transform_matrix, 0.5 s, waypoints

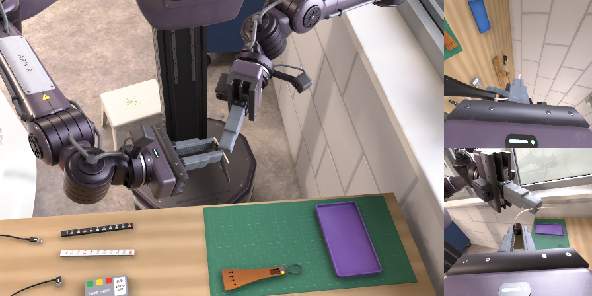R 602 -97 268, -20 94 -26, 98 17 -13, 17. L 636 -80 319, 77 -55 -33, 29 -17 94, 0. Camera 1047 -225 836, -60 20 -77, 29 96 3
right matrix: 0.075 0.977 -0.199 0.602 0.281 0.170 0.944 -0.097 0.957 -0.127 -0.262 0.268; gripper: 0.017
left matrix: 0.571 0.286 0.769 0.636 0.820 -0.170 -0.546 -0.080 -0.025 0.943 -0.332 0.319; gripper: 0.000

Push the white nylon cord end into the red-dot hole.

right matrix: 0.075 0.977 -0.198 0.603 0.280 0.170 0.945 -0.097 0.957 -0.127 -0.261 0.268; gripper: 0.000
left matrix: 0.376 0.721 0.582 0.636 0.866 -0.051 -0.497 -0.078 -0.328 0.691 -0.644 0.308
